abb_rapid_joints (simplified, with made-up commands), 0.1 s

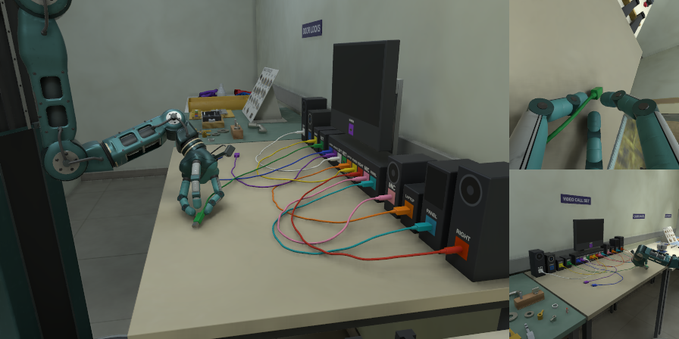R joints -45 -8 115 -42 -84 157, 369 32 878, 26 -78 -57, -76 -53 37, 21, tips 0 -18 153, 16 9 153, -17 10 153. Torso joints 698. Base. Camera 694 -684 1210, -25 92 -30, 97 25 -3
MoveAbsJ [-45.0,-8.2,115.4,-42.5,-84.4,157.1], v10, fine, tool0;
g_MoveTo 20.7;
Set_thumb [0.0,-18.5,152.8];
Set_index [16.0,9.2,152.9];
Set_middle [-16.5,9.5,152.7];
Set_torso [698.2];
Set_base [0.0,0.0,0.0];

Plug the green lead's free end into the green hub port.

MoveAbsJ [-38.5,-9.0,123.0,-32.0,-84.9,152.9], v500, fine, tool0;
g_MoveTo 21.2;
Set_thumb [0.0,-18.5,152.7];
Set_index [15.8,9.7,152.8];
Set_middle [-16.2,9.2,152.3];
Set_base [0.2,0.0,0.0];
